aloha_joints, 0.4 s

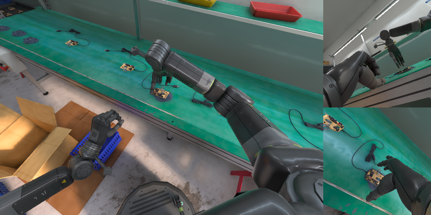R joints 71 27 -54 90 38 -106 87, 585 -164 58, -12 20 -97, 71 -66 -23, 96, tips 15 -12 123, 21 106 124, 4 154 102, -13 107 122, -28 104 102. L joints 42 47 -79 110 -105 -41 151, 464 30 56, 65 -69 -30, -27 16 -95, 8, tips 18 -13 124, 20 -34 105, 5 -38 105, -9 -33 67, -19 -33 63. Torso joints 188. Camera 146 -25 511, 55 -22 -81, -30 -95 5
[0.731, 0.816, -1.375, 1.914, -1.826, -0.722, 2.640, 0.08, 0.018, -0.013, 0.124, 0.020, -0.034, 0.105, 0.005, -0.038, 0.105, -0.009, -0.033, 0.067, -0.019, -0.033, 0.063, 1.233, 0.465, -0.951, 1.565, 0.662, -1.852, 1.517, 1.00, 0.015, -0.012, 0.123, 0.021, 0.106, 0.124, 0.004, 0.154, 0.102, -0.013, 0.107, 0.122, -0.028, 0.104, 0.102, 0.188]

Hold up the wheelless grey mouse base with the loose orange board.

[0.759, 0.764, -1.451, 1.774, -2.052, -0.877, 2.827, 0.08, 0.018, -0.013, 0.125, 0.020, -0.034, 0.105, 0.005, -0.038, 0.105, -0.009, -0.033, 0.067, -0.018, -0.033, 0.063, 1.233, 0.465, -0.951, 1.565, 0.663, -1.854, 1.514, 1.00, 0.015, -0.012, 0.123, 0.021, 0.106, 0.124, 0.004, 0.154, 0.101, -0.013, 0.107, 0.122, -0.028, 0.104, 0.102, 0.188]
